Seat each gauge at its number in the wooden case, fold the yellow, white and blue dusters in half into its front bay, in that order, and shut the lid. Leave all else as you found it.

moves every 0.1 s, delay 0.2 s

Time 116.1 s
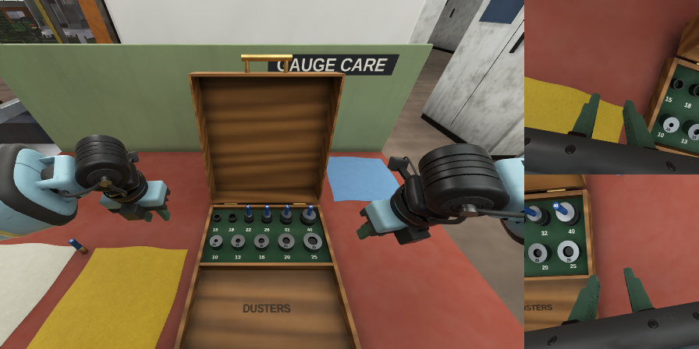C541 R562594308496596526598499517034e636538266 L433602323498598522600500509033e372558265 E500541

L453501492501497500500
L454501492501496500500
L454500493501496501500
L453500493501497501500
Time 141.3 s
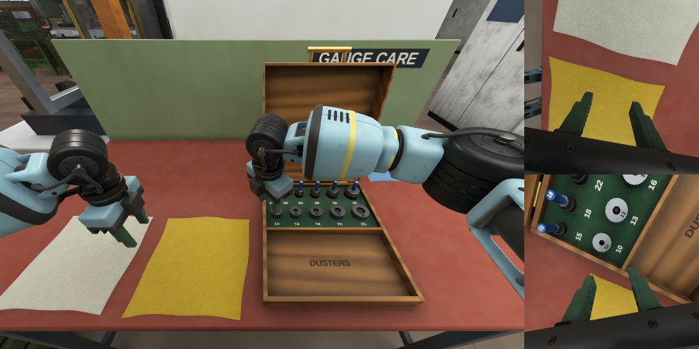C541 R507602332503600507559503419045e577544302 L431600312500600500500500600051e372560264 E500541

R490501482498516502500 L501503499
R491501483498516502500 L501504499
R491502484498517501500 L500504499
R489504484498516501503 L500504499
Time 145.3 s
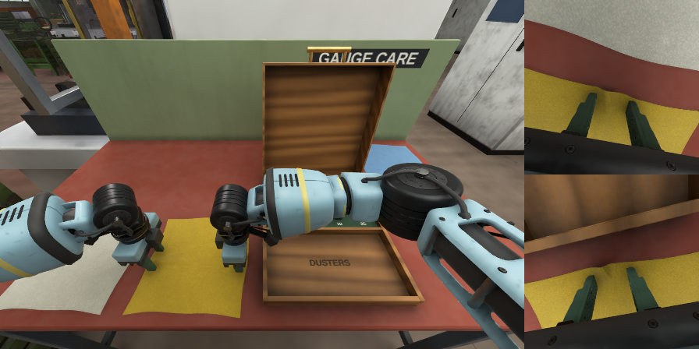C541 R488628309501600500500500400039e563559302 L433628310500600500500500600041e373570261 E500541

hold
R501503501500500500497 L500503500499500500497
hold
R500503500500500500496 L500503500500500499496
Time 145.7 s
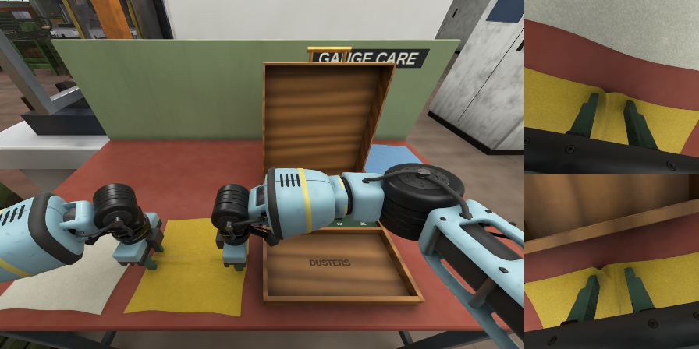C541 R488628309500600500501500400034e564559302 L433628310500600500500500600033e373570261 E500541

hold
R501503500500501500497 L500503499500500500497
hold
R500503501500500500496 L500504500499500500496
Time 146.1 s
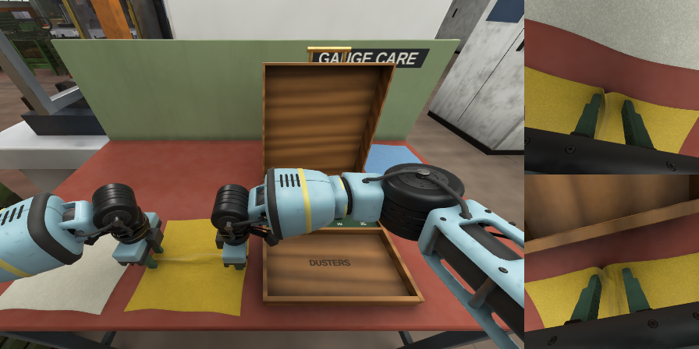C541 R488628309500600500500500400028e564559302 L433628310500600501500499600027e373570261 E500541

hold
R500503500500500500497 L500503500
hold
R500503500500500500496 L500503500500500500494
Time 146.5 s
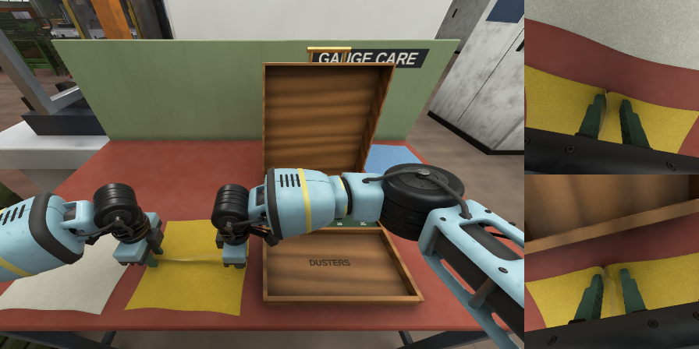C541 R488628309500600500500500400022e564559302 L433628310500600500500500600024e373570261 E500541

hold
R500503501500500500497 L500504499500501500497
hold
R501502501500500500495 L500503500499500500496
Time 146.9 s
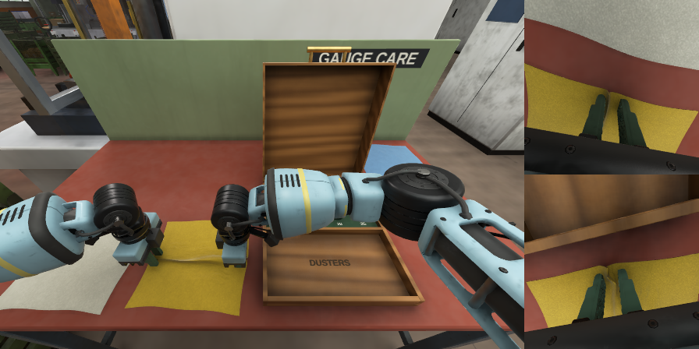C541 R488628309500600500500500400016e564559302 L433628310500600501500499600016e373570261 E500541

hold
R500503501
hold
R500503500500500500496 L499504500500500500496
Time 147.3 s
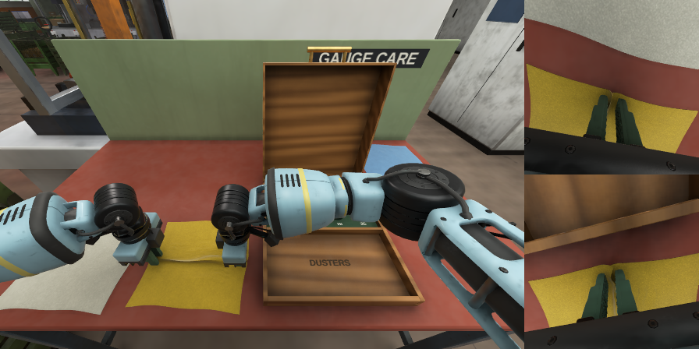C541 R488628309500600500500500400012e564559302 L433628310500600500500500600012e373570262 E500541

hold
R501503500 L499503500500500500497
hold
R501503500500500499495
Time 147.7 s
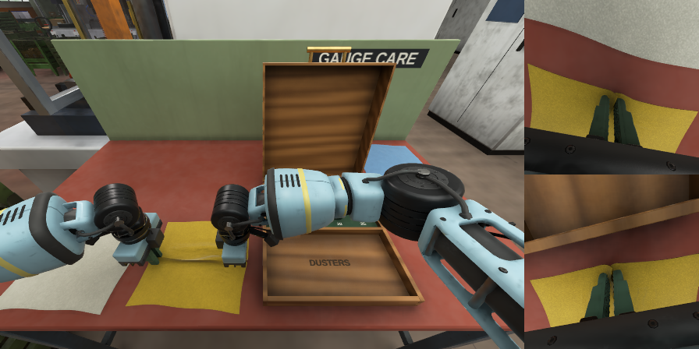C541 R488628309500600500500500400007e564559302 L433628310500600500500500600003e373570261 E500541

hold
hold
R500504500499500500500
hold
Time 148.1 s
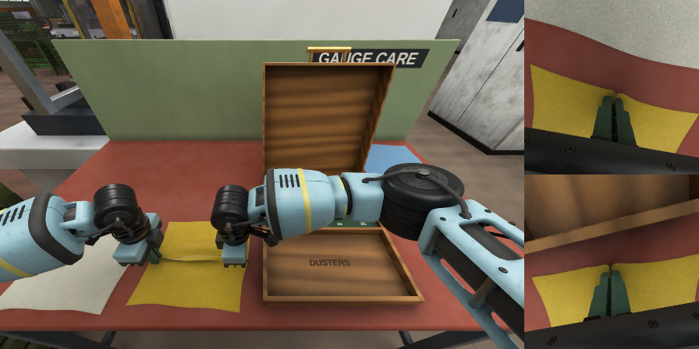C541 R488628309500600500500500400002e564559302 L433628310500600500500500600003e373570261 E500541

R501503500
L499504502
hold
L499503502
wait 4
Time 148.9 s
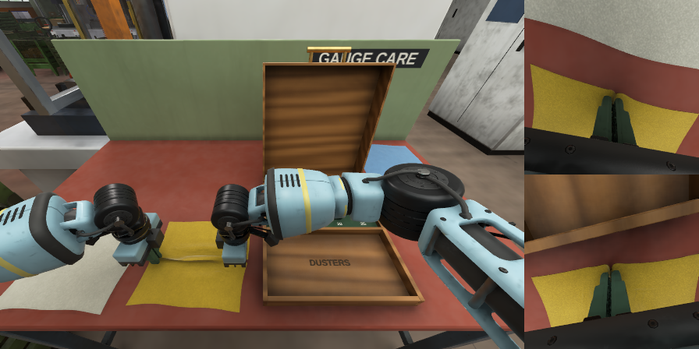C541 R488628309500600500500500400002e564559302 L433628310500600500500500600003e373570262 E500541

R500504500
hold
hold
R501503500
hold
hold
hold
hold
hold
R500504500
hold
hold
R501503500
hold
hold
hold
hold
hold
R500504500
hold
hold
R501503500
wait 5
R500504500
hold
hold
R501503500
hold
hold
hold
hold
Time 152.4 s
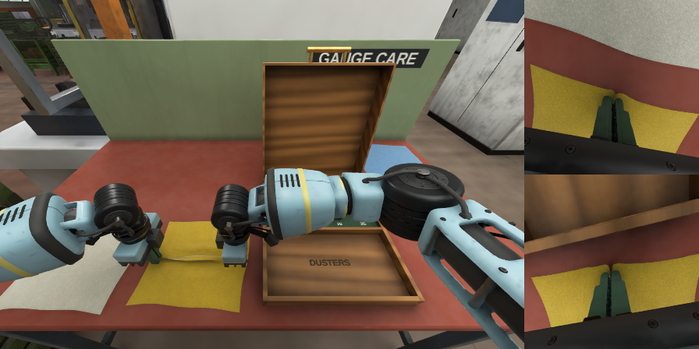C541 R488628309500600500500500400002e564559302 L433628310500600500500500600003e373570262 E500541

hold
R500504500
hold
hold
R501503500
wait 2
R500498500 L499497502
R500492500 L499491502
R500483501 L499483501
R501478500 L500478499500500499500
R501476499 L500476499
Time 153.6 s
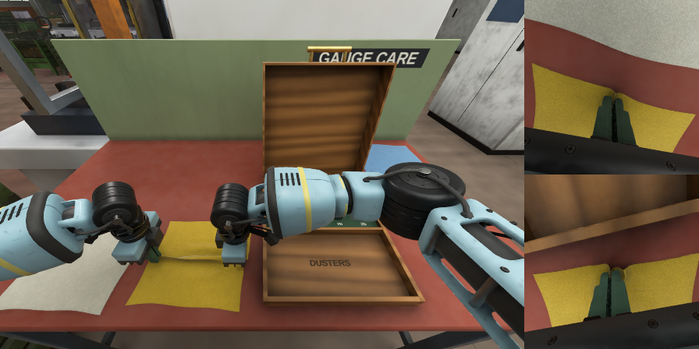C541 R488625309500600500500500400002e564557302 L433625310500600500500500600003e373569261 E500541

R500476499498501500500 L501476499499500500500
R500476499496501500500 L501475499496500500500
R501476499495500500500 L501476499495500500500
R501476498495500500500 L501476498495500500500
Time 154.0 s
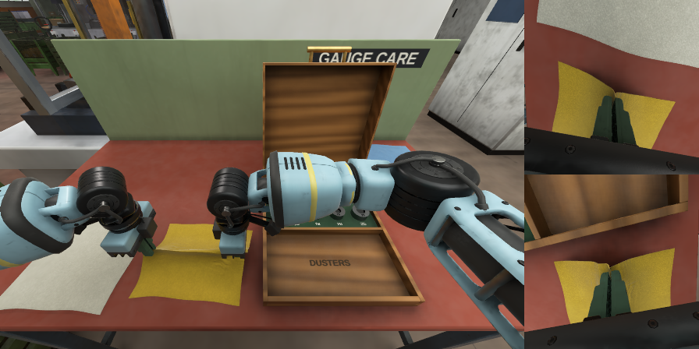C541 R489616309500600499500499400002e565553303 L433616309500600500500500600003e372566262 E500541

R501476498495500500500 L501476497494500500500
R500476498495500500500 L501476498494500500500
R501476498495500500500 L501476498495500500500e502485508
R500477498495500500500 L501477498496500500500e500479506
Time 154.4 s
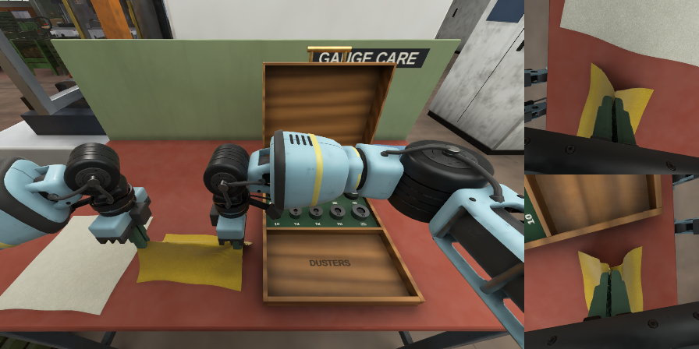C541 R489604308500600491500491400002e566547303 L433603308500600491500509600003e374562266 E500541

R501480498495500500500 L500479498496500500500e501482505
R500485499 L500485499496500500500e501487504
R500491500498500500500 L500491499e501491503
R500495500 L500495500499500500500e500495501
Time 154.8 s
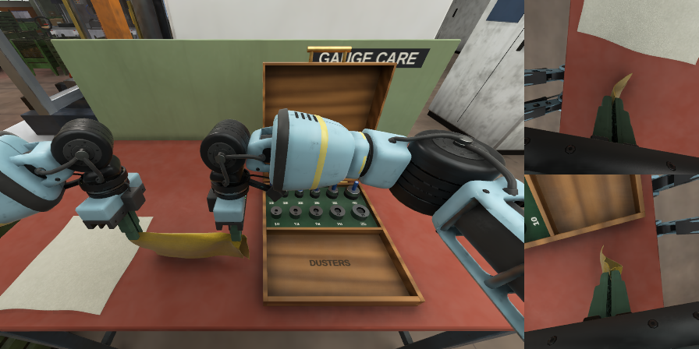C541 R489595307500599484500484401002e565544303 L434594308500599485500515599003e374555269 E500541

hold
hold
hold
hold
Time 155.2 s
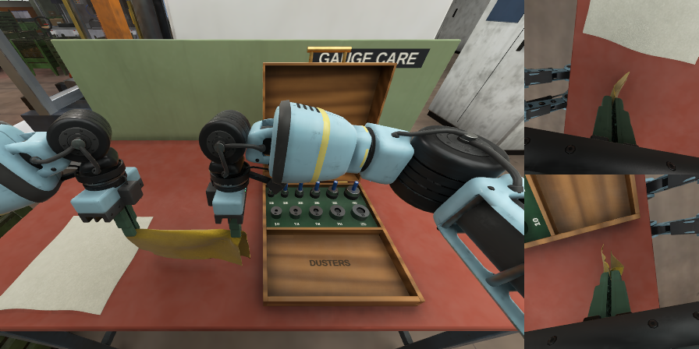C541 R489593307500598482500482402002e565543303 L434592307500599483500517599003e374553269 E500541

hold
hold
hold
hold
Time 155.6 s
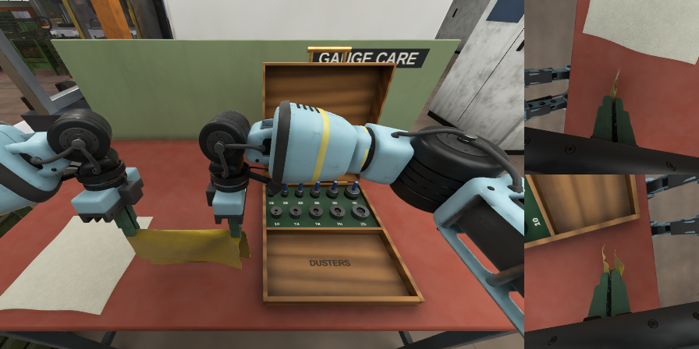C541 R489593307500598483500483402002e565543303 L434592307500599483500517599003e374553269 E500541

hold
hold
hold
hold
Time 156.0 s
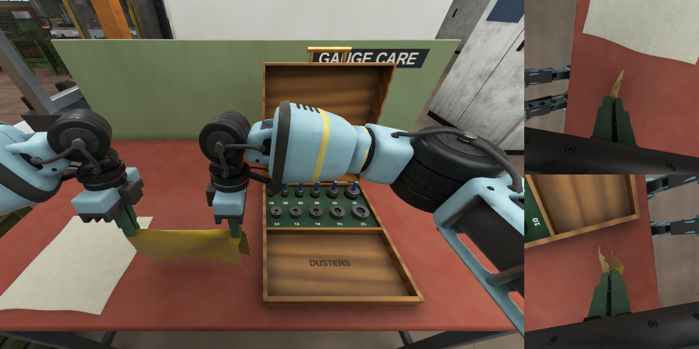C541 R489593307500598482500482402002e565543303 L434592307500599483500517599003e374553269 E500541

hold
hold
hold
hold
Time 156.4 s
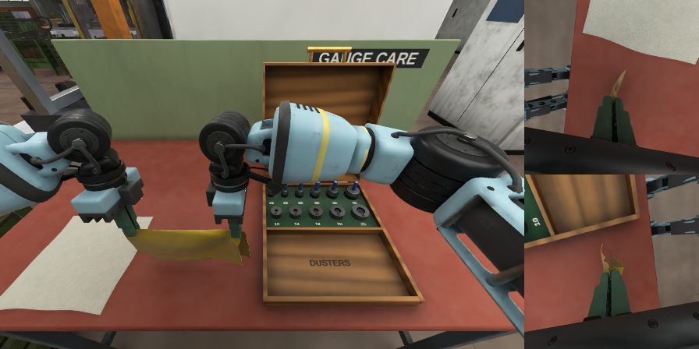C541 R489593307500598482500482402002e565543303 L434592307500599483500517599003e374553269 E500541

hold
hold
hold
hold
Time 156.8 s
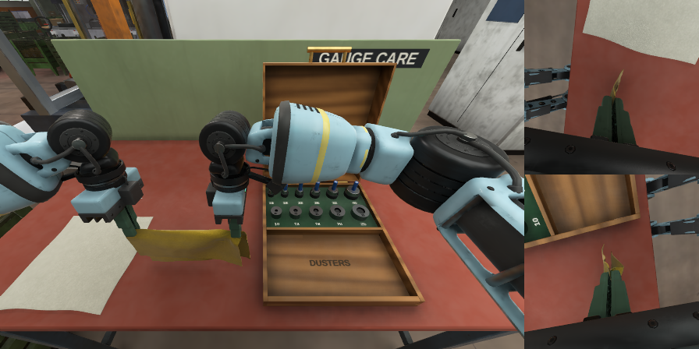C541 R489593307500598482500482402002e565543303 L434592307500599483500517599003e374553269 E500541

hold
hold
hold
hold
